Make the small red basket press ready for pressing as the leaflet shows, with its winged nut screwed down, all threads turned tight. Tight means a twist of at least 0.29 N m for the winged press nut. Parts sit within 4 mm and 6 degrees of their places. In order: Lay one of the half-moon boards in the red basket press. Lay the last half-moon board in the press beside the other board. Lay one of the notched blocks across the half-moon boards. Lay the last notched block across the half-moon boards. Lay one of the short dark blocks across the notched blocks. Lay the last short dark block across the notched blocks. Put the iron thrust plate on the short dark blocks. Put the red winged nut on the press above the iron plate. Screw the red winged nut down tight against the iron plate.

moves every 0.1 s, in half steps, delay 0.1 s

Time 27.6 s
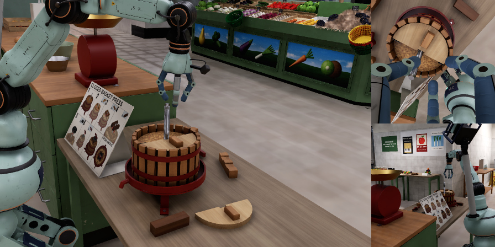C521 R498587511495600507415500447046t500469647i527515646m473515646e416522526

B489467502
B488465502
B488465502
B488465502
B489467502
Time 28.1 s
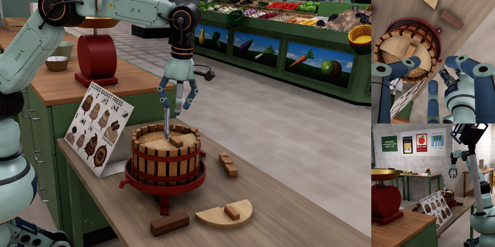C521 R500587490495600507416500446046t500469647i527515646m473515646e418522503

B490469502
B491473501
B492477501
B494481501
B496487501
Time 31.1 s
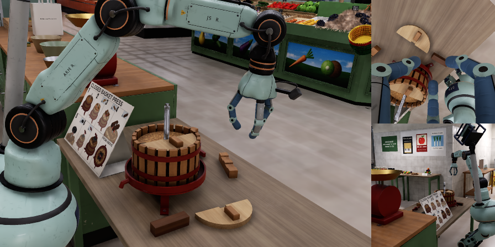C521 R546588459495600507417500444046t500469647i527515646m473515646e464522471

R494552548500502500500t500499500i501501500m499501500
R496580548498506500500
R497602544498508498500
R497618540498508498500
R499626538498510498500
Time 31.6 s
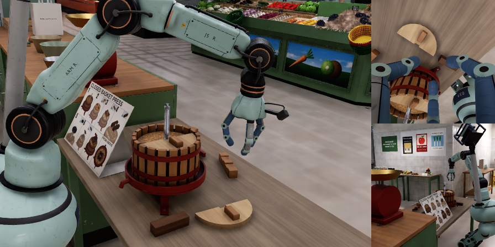C521 R545608471496600506415499447048t500468647i528516646m473516646e464521476

R501626536498510498500
R499628534498510498500
R500620532500508498500
R500608532500506498500
R500586532
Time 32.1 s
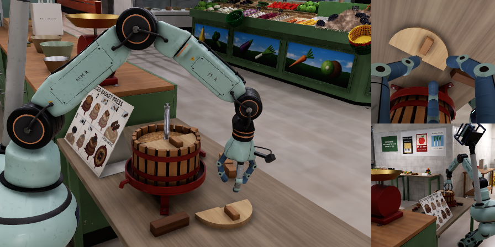C521 R545643481497600505411499455048t500468647i528516646m472516646e473530480

R500564530
R500538520
R499516510
R500504504
hold
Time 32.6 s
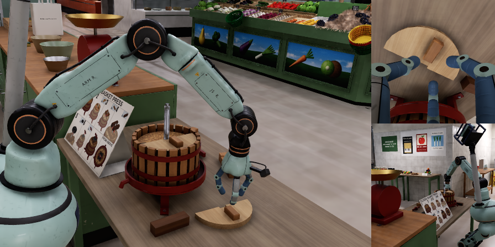C521 R545655487497600505411500455048t500468647i528516646m472516646e479537483

hold
hold
R498502498
R498504500
R498514500498500500500
R498528500
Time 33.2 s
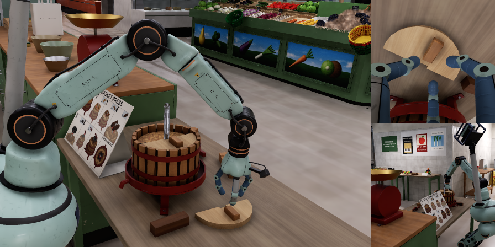C521 R544657487498600504411500455048t500468647i528516646m472516646e479538483

R498542500
R500550502
R500550502t500507498i493496498m508495498
R500542500t500505500i497498500m504497500
R500528500i497498500
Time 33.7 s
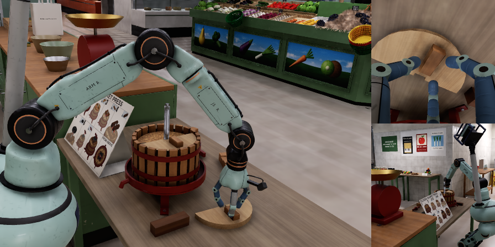C521 R544669487497600504411500455039t500473646i524514645m477514646e484544484

R500514500t500503501i498499501m502498501
Rt500504501i497499501m503498501
Rt500505500i497498500m504498500
R500500500t500500499i496498500m500500499
Rt500502499i499499500m502499499
Rt500511495i489493495m512492494
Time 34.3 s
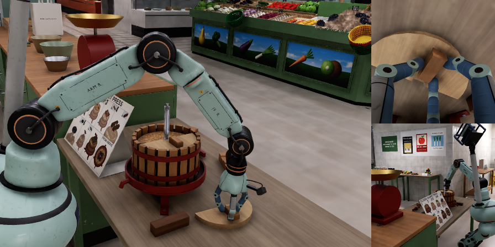C521 R544671487498600504411500455034t500475647i521513647m479513647e484545484

Rt500521491i480487488m522486488
Rt500526488i473483483m527483483
Rt500526487i480484486m520483486
Rt500526486i489485491m511483491
Rt500525488i494484493m506483493
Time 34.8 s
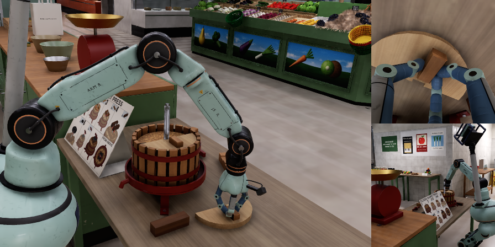C521 R544671487498600504411500455016t500477646i507511641m494511641e484546484

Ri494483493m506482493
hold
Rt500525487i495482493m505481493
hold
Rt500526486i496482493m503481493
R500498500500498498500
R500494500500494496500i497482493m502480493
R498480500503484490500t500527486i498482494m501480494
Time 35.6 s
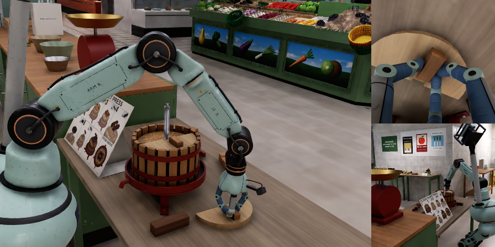C521 R544671487499600504411501454016t500476647i508510642m493510642e484545484

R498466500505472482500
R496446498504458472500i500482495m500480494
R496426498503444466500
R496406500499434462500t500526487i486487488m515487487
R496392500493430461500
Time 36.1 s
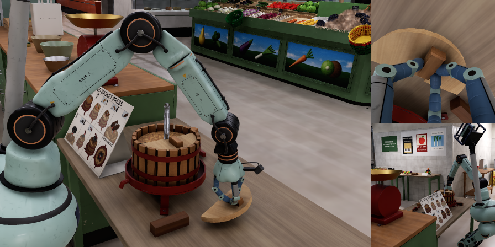C521 R544653487523597512444523421016t500476647i508509642m493509643e471528482

R496382500487428461500
R494376502483428463500t500524488i488486489m513485488
R489376509478430468500
R487374519472430474500
R480372527467430479500
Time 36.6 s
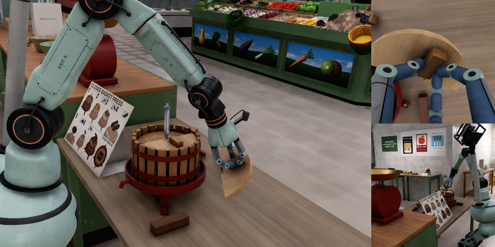C521 R543623488542589517505516401016t500477646i506511641m494511642e451513481

R475374532465430483500
R469382538465432487500i488485489m512484488
R460388545465432487500
R446404556465432489500
R433422569462432493500
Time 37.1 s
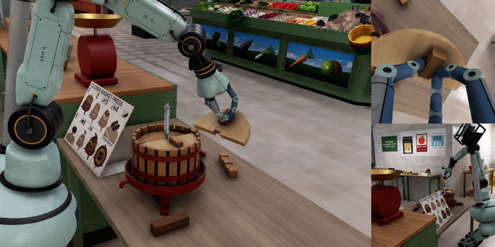C521 R534591499544588516564481426016t500477646i506511641m494511642e427504482

R426444577462432499500
R422464578461430507500
R424480574461428515500
R430492571462430521500i489484489m512483488
R433498569466428525500
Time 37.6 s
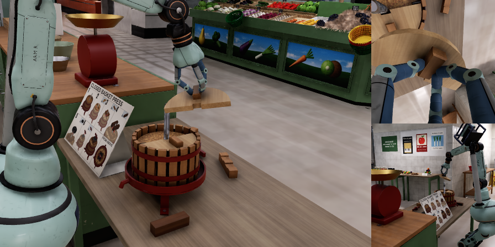C521 R513579519531595508595469491016t500477646i506511641m494511642e415501480

R437500563472432528500
R437500557478442528500
R437502557482454527500
R437508557488468521500
R437518557495482514500
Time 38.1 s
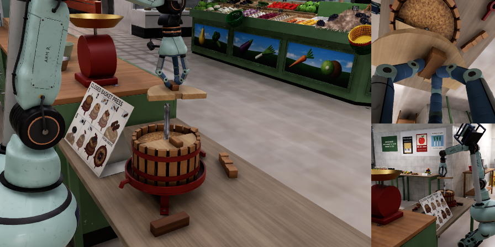C521 R495579535507600496588495547016t500477646i506511641m494511642e422503483

R444544550497492508500
R455574543
R474594526i489483488m511482487
R489604511
R498602502
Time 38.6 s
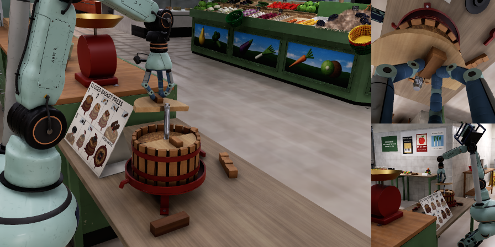C521 R483597546503600495585500552016t500477646i506511641m494510642e425504488

R500588500
R500560500
R500532500
R500510500
hold
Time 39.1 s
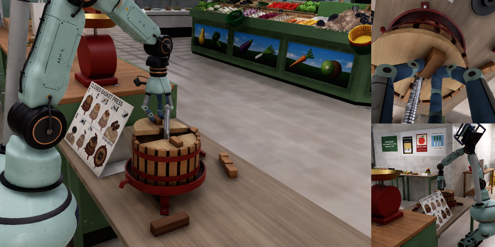C521 R483615546503600495586500552015t500477646i506510641m494510642e431507494

hold
R500500500498500498500i490483489m511482488
R500500498498500496500
R502502496497500492500
R504502494495498486500
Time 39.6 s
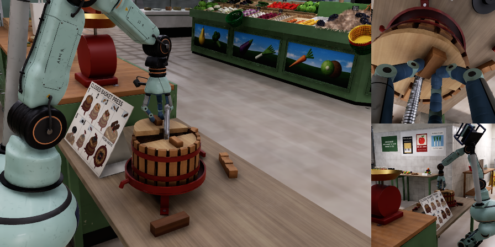C521 R483615546505600494586499552015t500477646i506510641m494510642e431506494

R504502494495498484500
R504504494495498486500
R502506496497498490500
R500510500
R500514500
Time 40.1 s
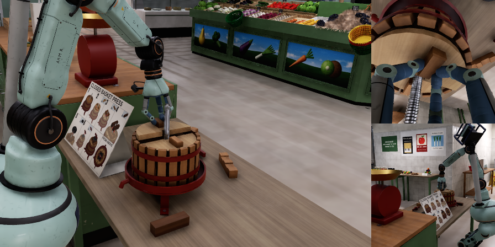C521 R485616544517598491584490554015t500477646i506510641m494510642e429506493

R500518500
R500522500
R500522500
R500516500
R500510500i491483490m510482489
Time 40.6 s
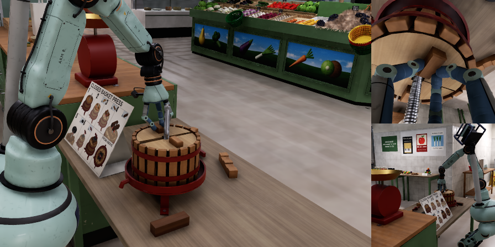C521 R485622545517598491584490553015t500477646i506510641m494510642e431507495

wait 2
R500504500t500513495i494493496m506493495
Rt500499500i499500500m501500500
Rt500498500i502501500m498501500
Rt500496500i504502500m496502500
Rt500492500i513505502m488505502
Rt500491500i518506504m486505503
